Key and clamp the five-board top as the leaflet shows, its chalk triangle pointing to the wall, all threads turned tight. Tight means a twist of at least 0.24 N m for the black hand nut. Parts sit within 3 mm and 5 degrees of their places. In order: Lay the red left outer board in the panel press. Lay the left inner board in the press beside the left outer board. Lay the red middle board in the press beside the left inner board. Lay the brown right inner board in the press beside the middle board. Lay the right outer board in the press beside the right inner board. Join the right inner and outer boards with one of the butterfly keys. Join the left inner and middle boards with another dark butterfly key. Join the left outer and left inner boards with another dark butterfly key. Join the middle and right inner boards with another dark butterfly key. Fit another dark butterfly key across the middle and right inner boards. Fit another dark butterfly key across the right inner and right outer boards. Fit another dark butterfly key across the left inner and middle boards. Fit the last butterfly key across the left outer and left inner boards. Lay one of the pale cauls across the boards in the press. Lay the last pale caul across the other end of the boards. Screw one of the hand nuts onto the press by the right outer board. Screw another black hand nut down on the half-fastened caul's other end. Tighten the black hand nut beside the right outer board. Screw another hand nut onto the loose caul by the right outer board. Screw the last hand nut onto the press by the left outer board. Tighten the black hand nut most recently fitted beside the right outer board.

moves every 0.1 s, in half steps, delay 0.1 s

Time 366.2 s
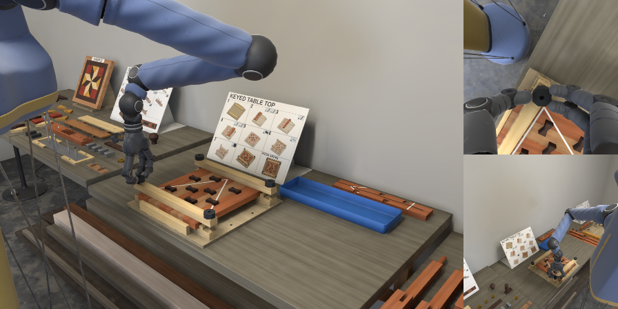C523 R418663590500600500530500595029t500473658i515524660m485525660e513555548

R496498498i500507500m500508500
Ri500504500m500505500
Rm500501500
R498498500500488500500
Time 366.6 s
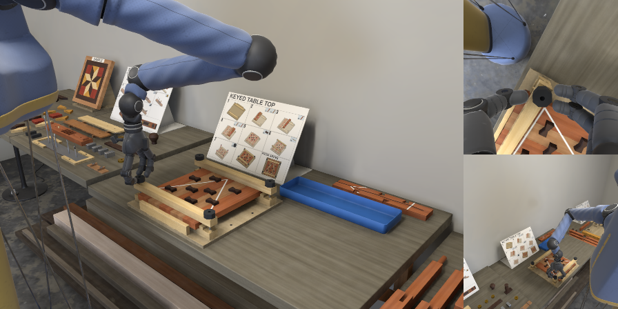C523 R417663590500600500530500595043t500467658i515532660m485532660e513555548

R498498500500454500500
R500496498500424500500
R500496498500412500500
R500498498500410500500e504490500
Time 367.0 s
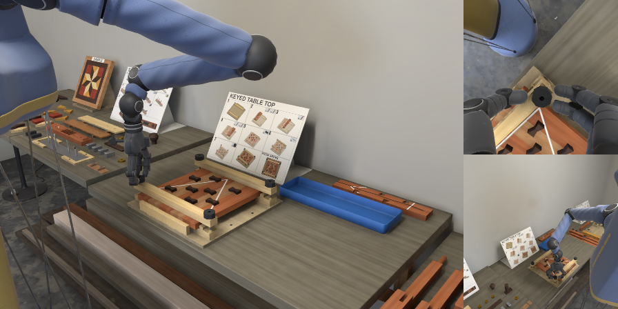C523 R418663590500600500489500599043t500467658i515532660m485532660e513555548

R500498498500410500500
R500498500500412500500
R498498498500410498500
R498498498500410498500e504492502
